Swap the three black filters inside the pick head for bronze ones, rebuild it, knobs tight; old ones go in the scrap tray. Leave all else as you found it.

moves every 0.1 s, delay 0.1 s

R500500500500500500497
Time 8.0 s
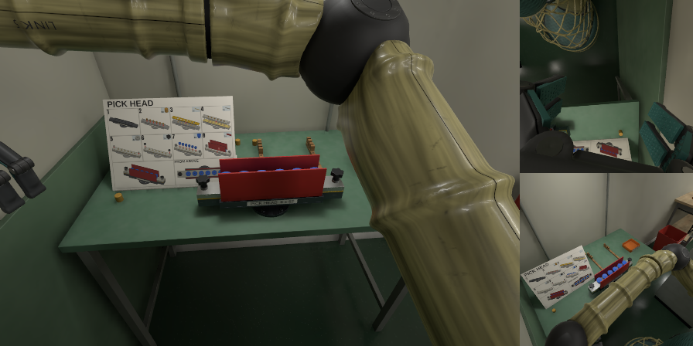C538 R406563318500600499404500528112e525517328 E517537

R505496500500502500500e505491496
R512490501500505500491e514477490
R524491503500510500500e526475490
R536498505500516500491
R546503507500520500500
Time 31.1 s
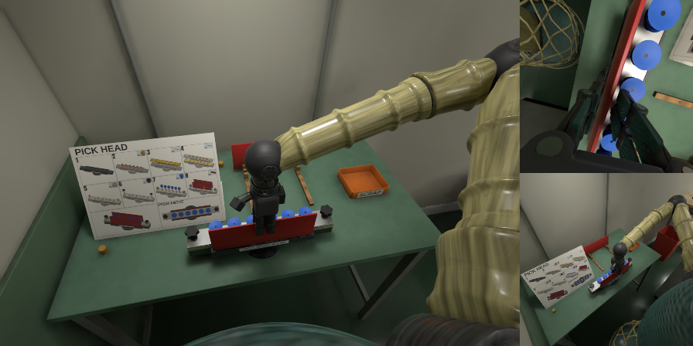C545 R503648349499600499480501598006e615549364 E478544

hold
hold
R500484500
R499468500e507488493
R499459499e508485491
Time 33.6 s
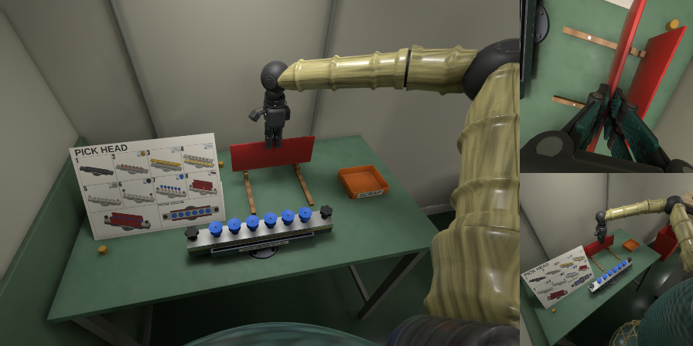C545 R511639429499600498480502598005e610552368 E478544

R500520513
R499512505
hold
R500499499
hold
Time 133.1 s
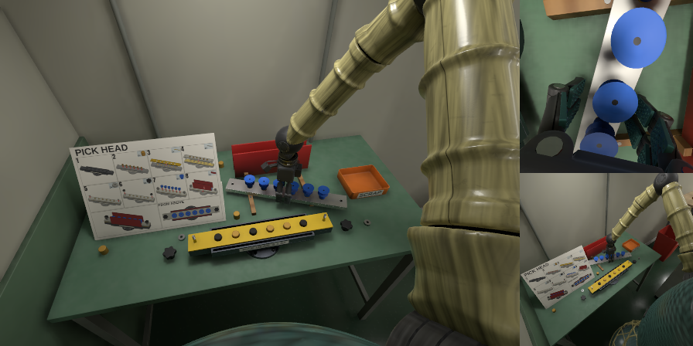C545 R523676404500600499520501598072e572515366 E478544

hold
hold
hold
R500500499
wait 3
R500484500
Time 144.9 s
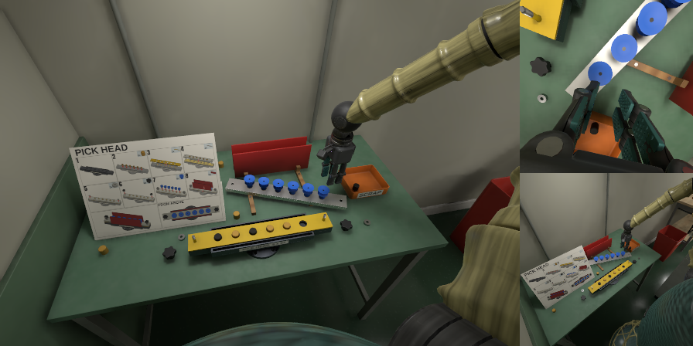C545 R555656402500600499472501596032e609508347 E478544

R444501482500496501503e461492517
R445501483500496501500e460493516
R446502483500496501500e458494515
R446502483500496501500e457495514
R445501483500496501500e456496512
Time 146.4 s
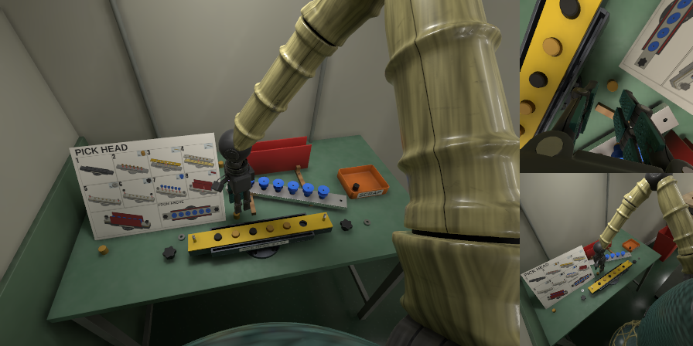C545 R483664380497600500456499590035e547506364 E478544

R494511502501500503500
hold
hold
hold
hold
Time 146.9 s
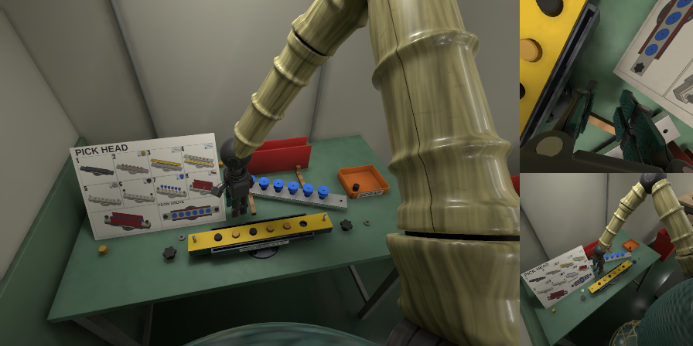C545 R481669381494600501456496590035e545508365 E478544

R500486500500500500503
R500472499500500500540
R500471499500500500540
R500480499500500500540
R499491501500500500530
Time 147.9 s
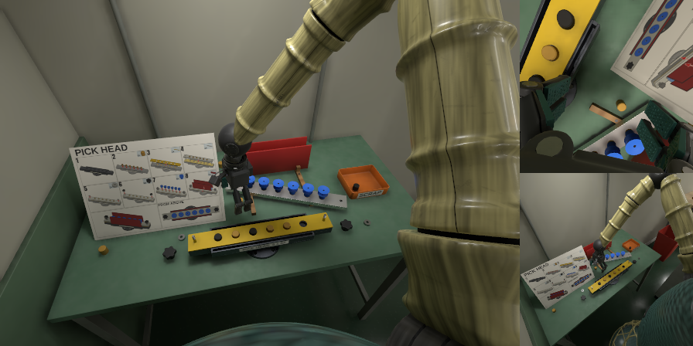C545 R481657381493600501456496590104e553503361 E478544

R506490498499500497500e504493495
R512480496498499494497e510489491
R509480498499496495500e512492493
R504489502499492498484e511500499
R500502510499484499500e510511508
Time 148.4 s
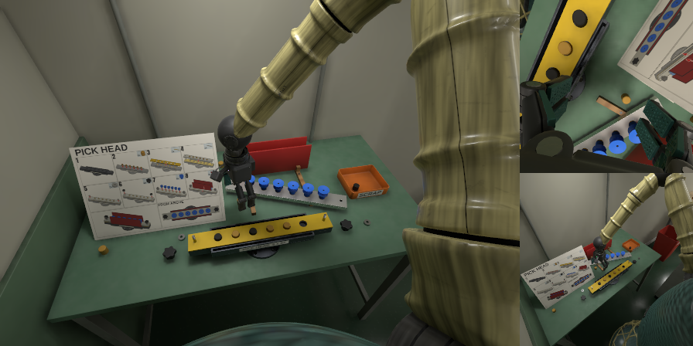C545 R484650381499600500452500588099e558500359 E478544

R498514515500474499472
R497521520500464500500
R497524523500458500467
R497525524501458500500e509537520
R497524521501461501484e505532516
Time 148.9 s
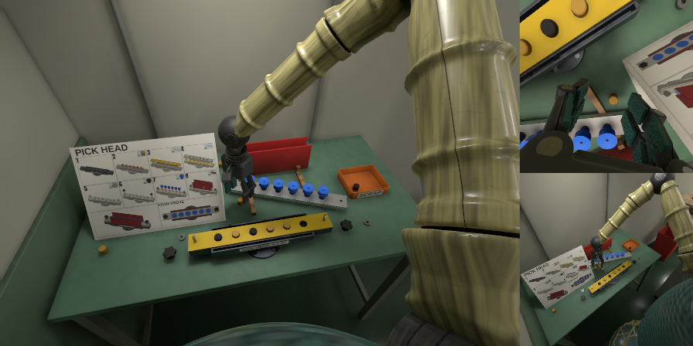C545 R483660390500600499410501543042e564518369 E478544

R497520515500471501500
R498517508500483500500
R499510503501492500500
hold
hold
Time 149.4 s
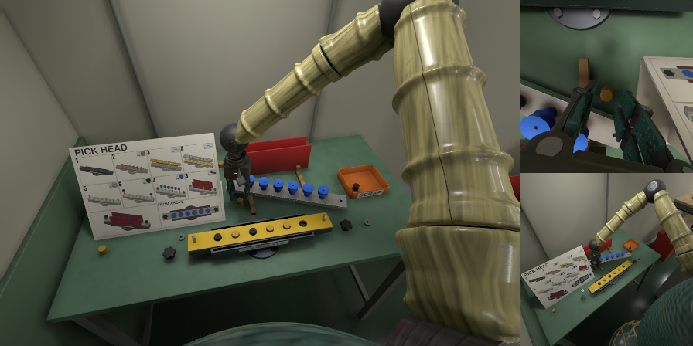C545 R482669396500600499400500506036e565526373 E478544

hold
R500500500
R500504500
R499511500
R499515500
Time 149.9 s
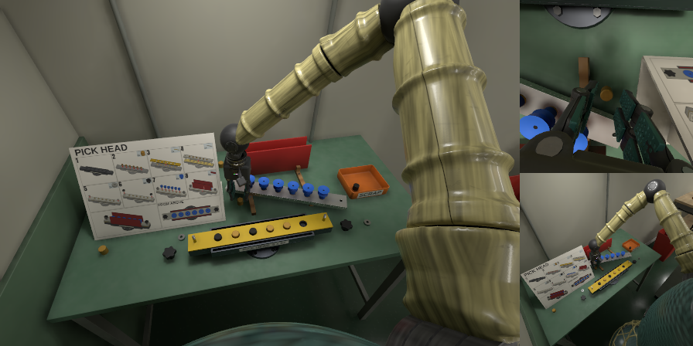C545 R482670396500600499400500506036e564527374 E478544

R499513500
R500508499
R500504499
R500502500
hold
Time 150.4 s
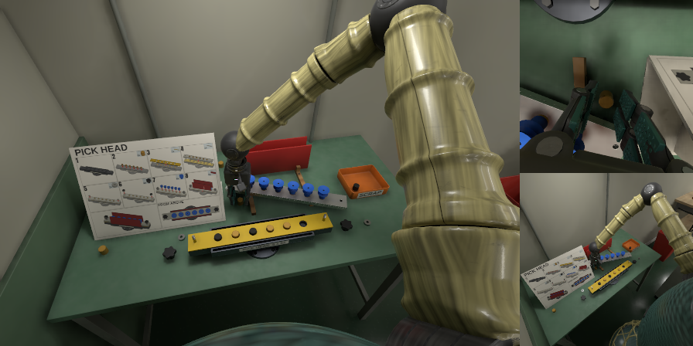C545 R482675396500600499400500506036e562530376 E478544

hold
R500499499500500500464
hold
hold
hold
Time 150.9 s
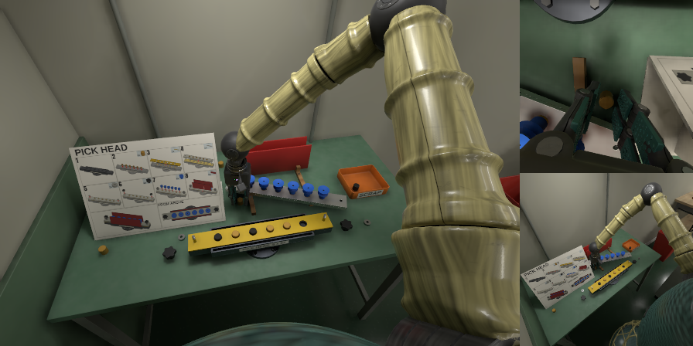C545 R482675396500600499400500506019e562530376 E478544

hold
hold
R503487498
R508475495
R519475487e522479488
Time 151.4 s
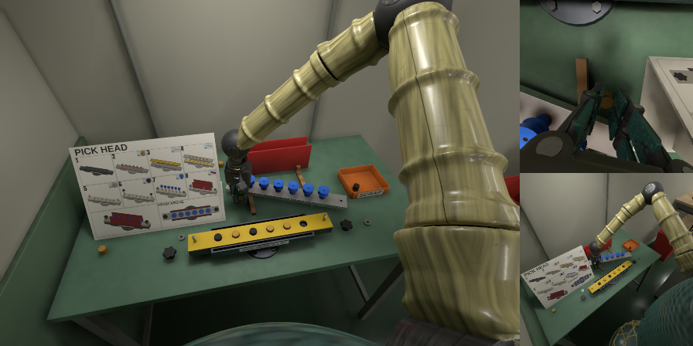C545 R484670395499600499400500506018e566527373 E478544

R529482481e527480486
R535486478e533484485
R539487476e537484483
R541487475e538485481
R541487474e539487479
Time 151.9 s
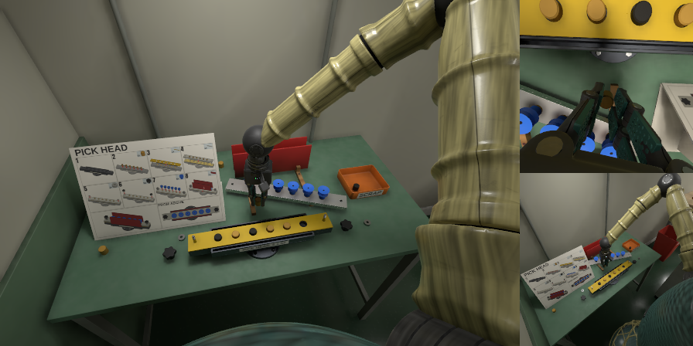C545 R503662383499600499400499506018e585517364 E478544

R540488474e540488478
R540488474e541490476
R541488475e542491473
R540489475
R534492478
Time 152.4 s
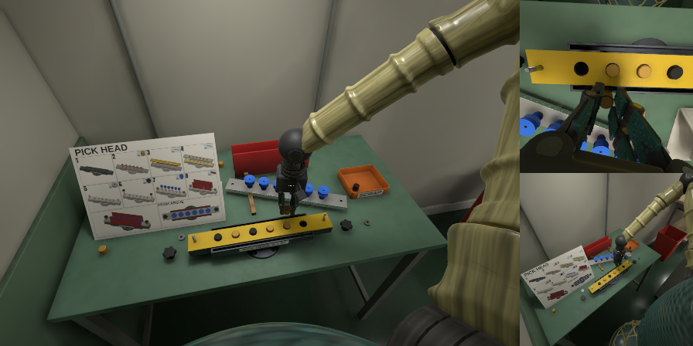C545 R525655369498600499400499506018e609512350 E478544

R527498483
R516508489
R507516495
R502512499
hold
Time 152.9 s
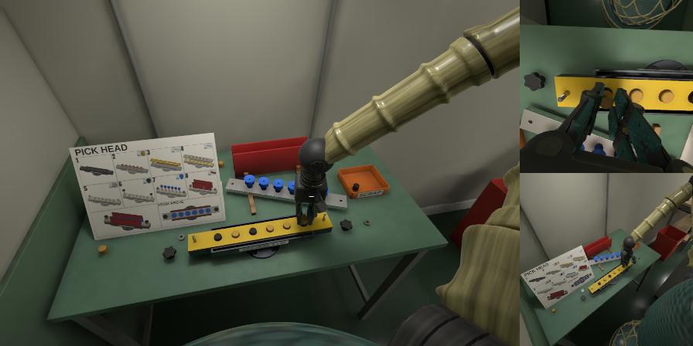C545 R534659364500600499400500506018e615513347 E478544

R500499499
hold
hold
R499502500
R500503499
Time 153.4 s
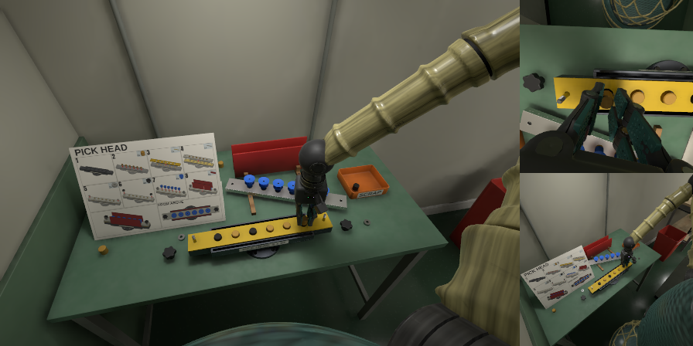C545 R534659364499600499400500506018e615514347 E478544

R500504499
R500504500
R500504500
R499504500
R499504499
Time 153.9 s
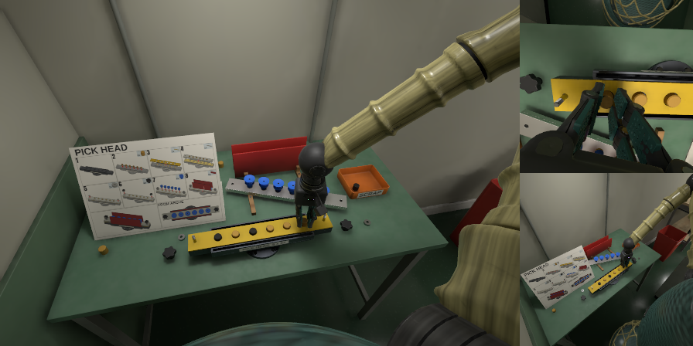C545 R534661364499600499400500506018e614515349 E478544

R500504500
R500504500
R500505500
R499505500
R499504499
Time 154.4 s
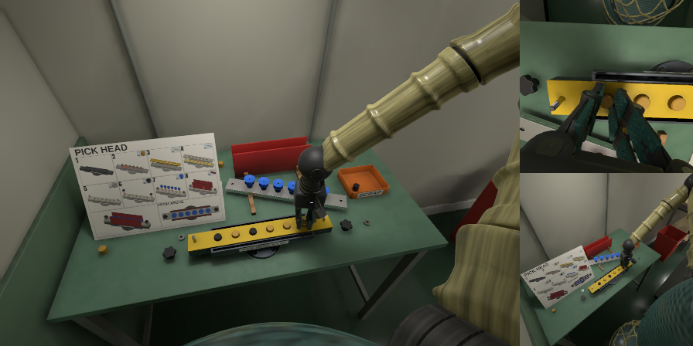C545 R534664364500600499400500506018e613516351 E478544

R500500499
hold
R500500500
hold
hold
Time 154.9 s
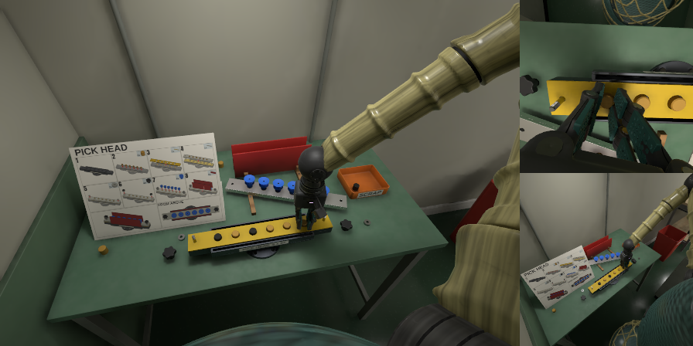C545 R534664364499600499400499506018e613516350 E478544

hold
R499500500500500500517
hold
hold
hold
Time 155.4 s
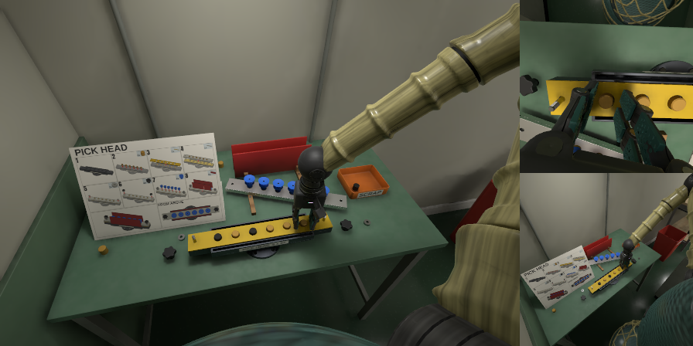C545 R534664364499600499400499506035e613516350 E478544

R498492499
R495480499
R486477497
R473485494
R461494492
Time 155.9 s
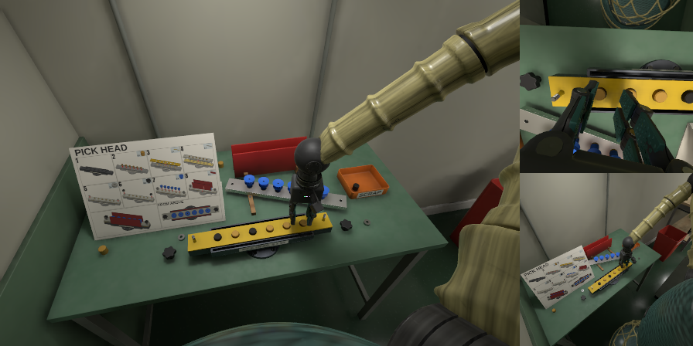C545 R527656363499600499400499506035e609511350 E478544

R452499491
R448499490
R449499490
R455503491
R464508494
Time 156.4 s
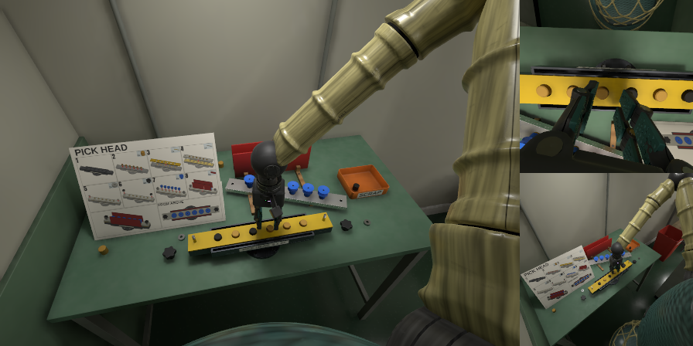C545 R502656358501600499400501506035e581508361 E478544

R477514496
R490518498
R497516499
R499508500
R500503500
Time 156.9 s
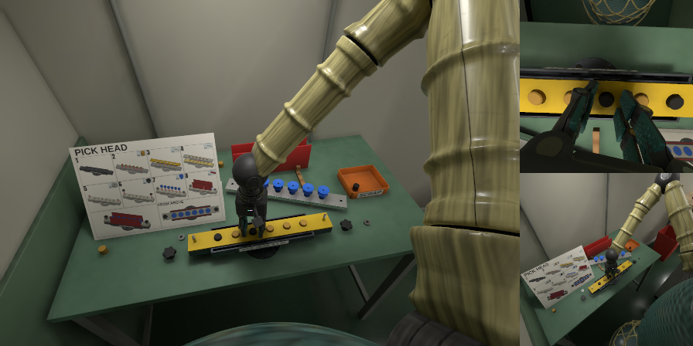C545 R495663356500600499400500506035e571512365 E478544

hold
hold
R500499500500500500464
hold
hold
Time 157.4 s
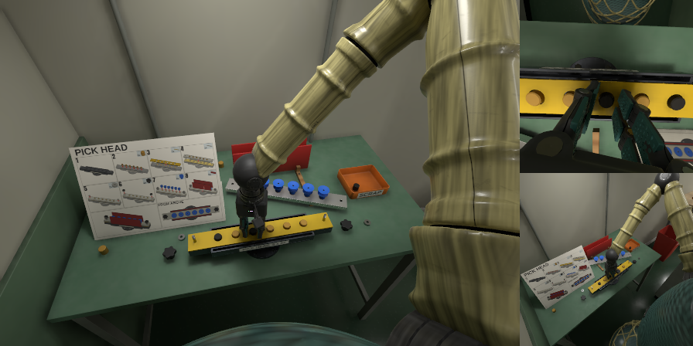C545 R495663356500600499400500506018e571512365 E478544

hold
hold
hold
R501484500500501500500
R504468502500503500500
R514465509500512500500
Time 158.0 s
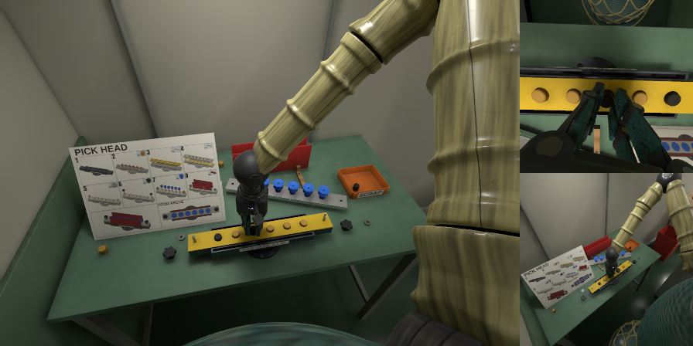C545 R496657357500600499400500508018e576509362 E478544

R526473518500523500500
R536487526500531500500e538492481
R542498531500536499500e534497484
R543501531500538499500e532500486
R544502531500539499500e529500486
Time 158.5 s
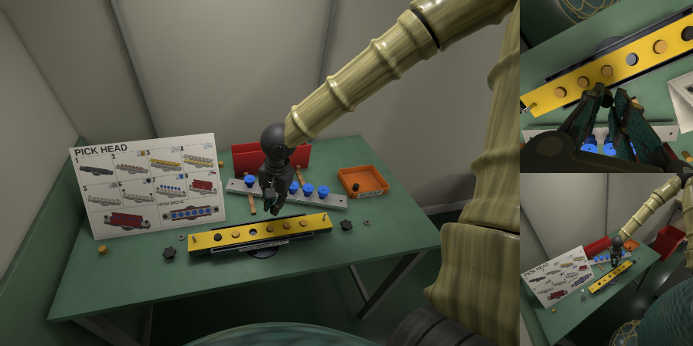C545 R515650371499600499422500563018e598506352 E478544

R544502531500539499500e525499486
R544503531500539499500e522500487
R544502532500539499500e519499488
R545502532501538499500
R545502532501538499500
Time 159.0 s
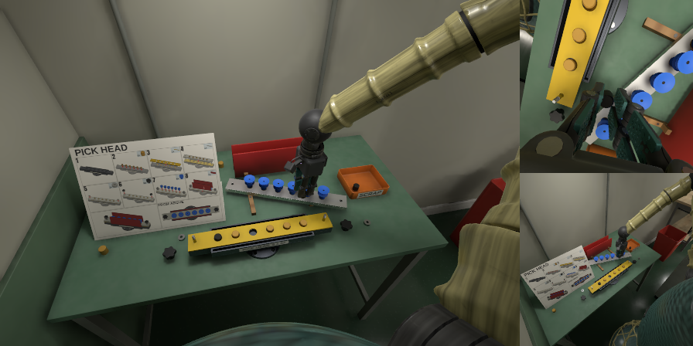C545 R540651388498600499485501599018e611507345 E478544

R544502531500539499500
R544502532500539499500e506499494
R544502532500539499500e502498496
R544502532501538499500
R544501532501538499500
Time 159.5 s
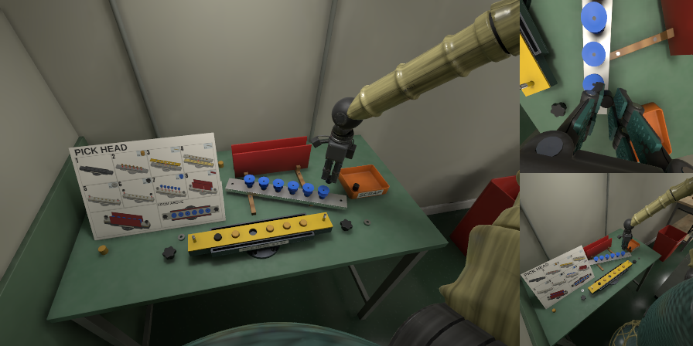C545 R565653406498600499556502583018e617508341 E478544

R544501531500539499500
R543503531500538499500e497503505
R540506529500535499500
R534509525501530499500
R523516516501520499500
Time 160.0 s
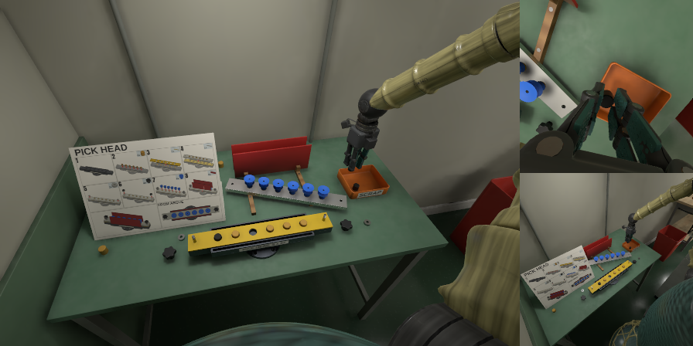C545 R587656423499600499596501528018e618512344 E478544

R511520507501510499500
R503513502
hold
hold
R499499499500500500500
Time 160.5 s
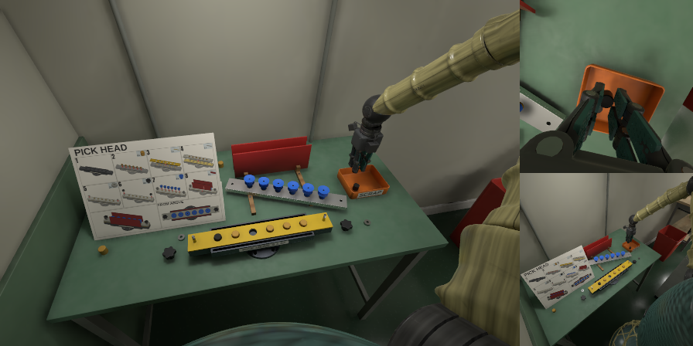C545 R590661425500600500598500519018e617515347 E478544

R499502499
R497509499
R496516498e494507509
R497521498e494510511
R498521499e496512510
